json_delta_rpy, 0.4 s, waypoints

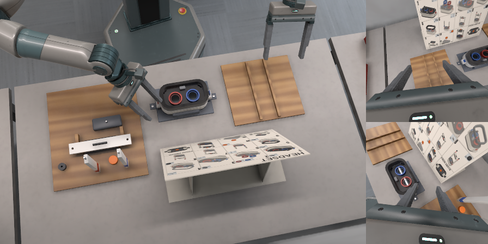R 666 -196 137, 39 36 -85, 68 -74 0, 63. L 667 256 222, 55 -18 -82, -30 -95 0, 105. Camera 1052 -258 1218, -27 12 -95, 35 94 2

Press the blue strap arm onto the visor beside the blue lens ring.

{"right": {"position": {"x": 34.0, "y": -71.0, "z": 5.4}, "rotation": {"roll": 0.4, "pitch": -0.7, "yaw": -29.7}, "grip": 0.31}, "left": {"position": {"x": -0.4, "y": 0.0, "z": 0.2}}}
